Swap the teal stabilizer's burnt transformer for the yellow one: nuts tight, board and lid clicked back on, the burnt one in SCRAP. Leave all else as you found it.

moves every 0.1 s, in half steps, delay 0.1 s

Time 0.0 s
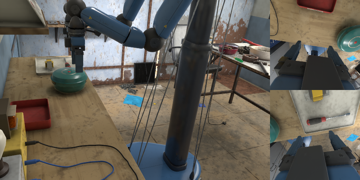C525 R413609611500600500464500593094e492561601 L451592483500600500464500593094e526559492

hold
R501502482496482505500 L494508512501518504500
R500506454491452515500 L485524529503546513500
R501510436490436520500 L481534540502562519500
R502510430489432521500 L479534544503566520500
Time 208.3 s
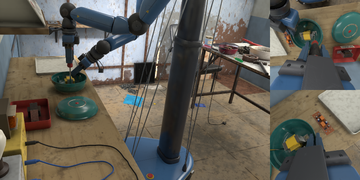C525 R426631562429570502505502600011e519561615 L431602530500600500509500400040e510549518

hold
L500498500500450500500
L500498500500400500500
L500500500500384500500
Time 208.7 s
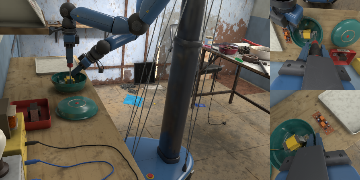C525 R426631562429570502505502600011e519561615 L431601530500600500535501406040e510549518

L500500500500384500500
L500500500500384500500
L500500500500382500500
L500500500499382498500
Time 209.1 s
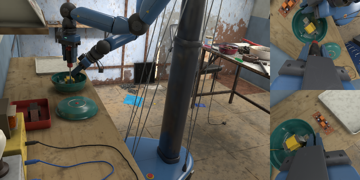C525 R426631562429570502505502600011e519561615 L431602530499600500595501468040e511549518

L500500500500384500500
L500500500500384500500
L500500500500382500500
L499500498500382500500
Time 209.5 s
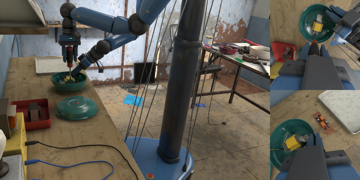C525 R426631562429570502505502600011e519561615 L431602530500600500584500554040e511549518

L500500500500384500500
L500498500500384500500
L500498500500384500500
L500500500500384500500
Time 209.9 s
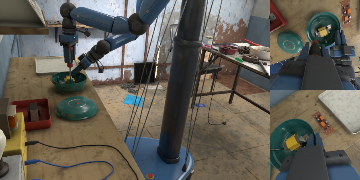C525 R426631562429570502505502600011e519561615 L431602530500600500510500599040e510549518

L500500500500382500500
L500500500500382500500
L500500500500384500500
L500500500500384500500
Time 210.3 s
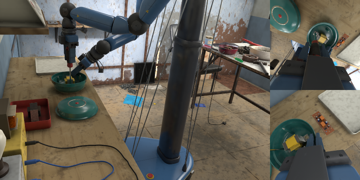C525 R426631562429570502505502600011e519561615 L431602530500600500429500570040e510549518

L500500500500382500500
L500500500500382500500
L500500500500384500500
L500500500500384500500
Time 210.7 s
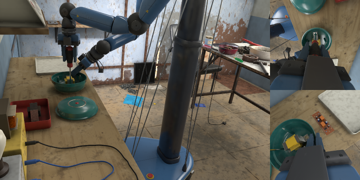C525 R426631562429570502505502600011e519561615 L431602530501600500401501488040e510549518

L500500500498384501500
L500500500498384501500
L500500500500392500460
L500498500500432500500
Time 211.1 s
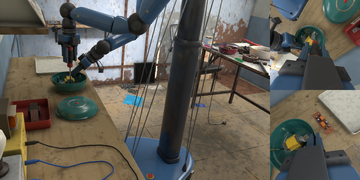C525 R426631562429570502505502600011e519561615 L431602530500600500447500416040e510549518

L500498500500476500500
L500500500
hold
hold
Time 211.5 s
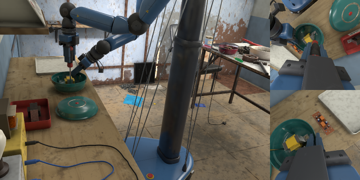C525 R426631562429570502505502600011e519561615 L431602530500600500464500407030e510549518

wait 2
L500500500500550500500
L500500500500600500500
L500500500500616500500
L500500500500616500500
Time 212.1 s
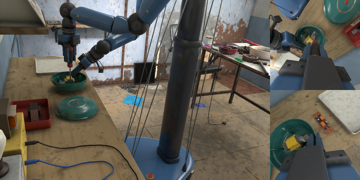C525 R426631562429570502505502600011e519561615 L431602530500600500433500426030e510549518

L500500500502616499500
L500500500502616499500
L500500500502618499500
L500500500502618499500
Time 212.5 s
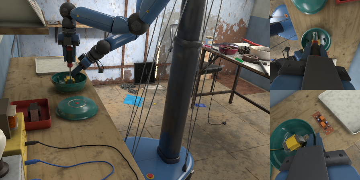C525 R426631562429570502505502600011e519561615 L431602530500600500400500506030e510549518

L501500502502616499500
L501500502500616500500
L501500502500618500500
L500500500500616497500
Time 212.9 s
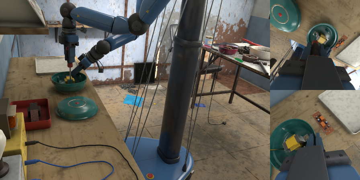C525 R426631562429570502505502600011e519561615 L431602530499600499443500582030e511549518

L500500500500616497500
L502500499500618497500
L503500500499620498500
L503500500499620498500
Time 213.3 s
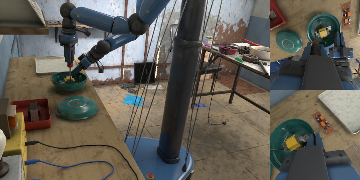C525 R426631562429570503505502600011e519561615 L431602530499600500526500596030e510549518

L500500500499622498500
L500500500499618498500
L500500500499590498500
L500500500499562498500
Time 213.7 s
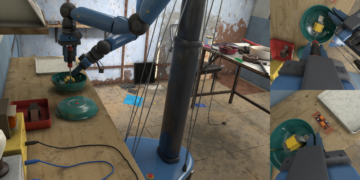C525 R427631562429570503506502600011e519561615 L431602530499600500590501543030e510549518

R498500501500500500500 L500500500500482500500
hold
hold
hold
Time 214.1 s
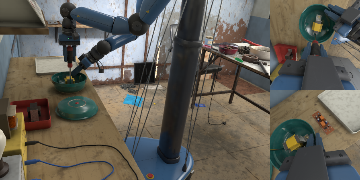C525 R426631562429570502506503600011e519561615 L431602530499600500593501538030e511549518

hold
L500498500500500500500
L500496500500502500500
L500490500
L500484500
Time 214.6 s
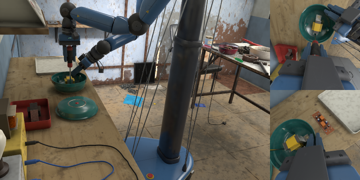C525 R426631562429570502506503600010e519561615 L431601530499600500593501537030e511549518

L500488500
hold
L500498500
hold
L501492502500492500500
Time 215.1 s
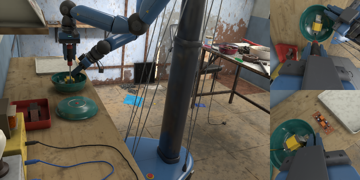C525 R426631562429570502506503600010e519561615 L431599530499600500593500537030e510549518

L508468504498452504500
L514442505499408508500
L512436503501390507500
L507444502504388505500
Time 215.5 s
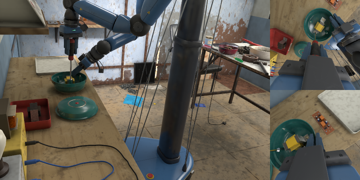C525 R426631562429570502506503600010e519561615 L433591530495600499566504575030e512550519

L501466507505394504500
L495490514504398502500
L490500523504400502500
L487500533505402504500
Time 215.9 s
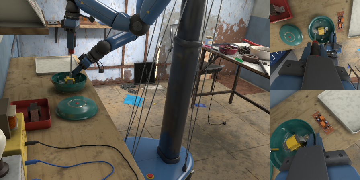C525 R426631562429570502506503600010e519561615 L433585533494600497490502600030e512549520

L486498541507402502500
L483498546507402502500
L483498546505402504500
L483498546505402504500
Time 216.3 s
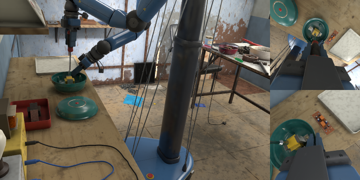C525 R426631562429570502506503600010e519561615 L429585542494600498425497566030e508547524

L483498541505402504500
L487498535507402502500
L490498526507402502500
L495500516505408504500
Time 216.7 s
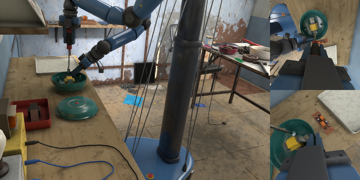C525 R426631562429570502506503600010e519561615 L426585550495600498400495497030e504543528

L499498508502442503500
L500498503
hold
hold
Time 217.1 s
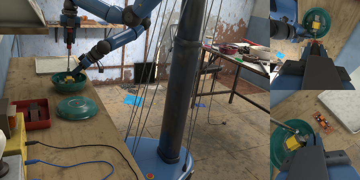C525 R426631562429570502506503600010e519561615 L425585552494600497407494463030e503542529

hold
hold
L500498497
hold
L502500499
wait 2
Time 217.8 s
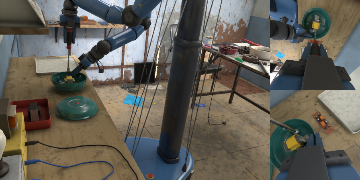C525 R426631562429570502506503600010e519561615 L425585552494600497407494463030e503542529

L500498500
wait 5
L509524498504474505500
L517550499507448509500
L521560501507442512500
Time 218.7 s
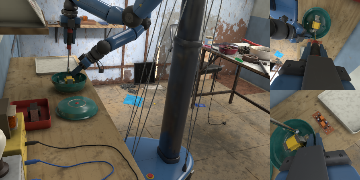C525 R426631562429570502506503600010e519561615 L426587552493600498411493456030e505544529

L518554501506446511500
L513538500504468505500
L504520502501492502500
L498508501497518500500
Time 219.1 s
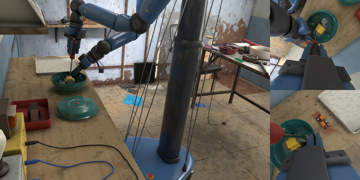C525 R427631562429570502506503600010e519561615 L430599552487599499433490426030e513549527

L497504500494540499500
L497502500493558501500
L496502498490568500500
L494502499490570500500
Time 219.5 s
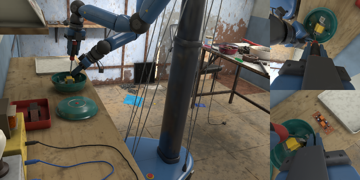C525 R426631562429570502506503600010e519561615 L429600552486599498416488447030e513549527

L494502499492570499500
L494502499492568499500
L494502499492568499500
L494502499490568500500
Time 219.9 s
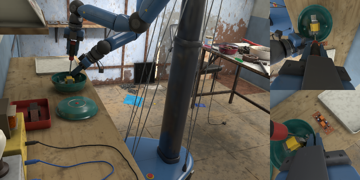C525 R426631562429570502506503600010e519561615 L428600552487599498401487499030e511548527

L497502500490566500500
L497502500491566502500
L497502500491568502500
L497502500491568502500
